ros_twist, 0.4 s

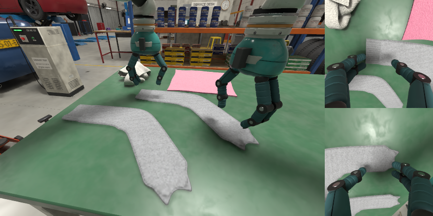R 450 -116 882, -1 -1 -100, -86 -52 1, 58, tips 0 -38 146, 12 37 147, -12 37 147. L 597 125 881, -1 0 -100, 2 -100 0, 57, tips 0 37 145, 12 -37 146, -12 -37 146. Base. Head 9 34. Camera 195 13 1048, 82 12 -57, 15 -99 0

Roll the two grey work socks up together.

right_twist: {linear: {x: -0.001, y: 0.000, z: -0.004}, angular: {x: 0.00, y: 0.00, z: 0.00}}
right_gripper: {position: 0.058}
right_thumb: {thumb_x: 0.000, thumb_y: 0.000, thumb_z: 0.000}
right_index: {index_x: 0.000, index_y: 0.000, index_z: 0.000}
right_middle: {middle_x: 0.000, middle_y: 0.000, middle_z: 0.000}
left_twist: {linear: {x: 0.002, y: -0.001, z: -0.004}, angular: {x: 0.00, y: 0.01, z: -0.03}}
left_gripper: {position: 0.058}
left_thumb: {thumb_x: 0.000, thumb_y: 0.000, thumb_z: 0.000}
left_index: {index_x: 0.000, index_y: 0.000, index_z: 0.000}
left_middle: {middle_x: 0.000, middle_y: 0.000, middle_z: 0.000}
cmd_vel: {linear: {x: 0.000, y: 0.000}, angular: {z: 0.000}}
head: {pan: 0.00, tilt: 0.00}
